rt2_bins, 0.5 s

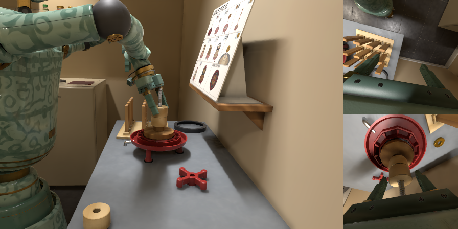R 534 -5 168, 40 -20 -90, 46 89 1, 76. L 389 425 276, 0 0 -100, 0 100 0, 110. Base. Camera 485 -851 362, 10 96 -24, 99 -10 4

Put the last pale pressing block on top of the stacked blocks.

0 122 130 147 128 128 128 80 128 128 128 128 128 128 0 128 128 128
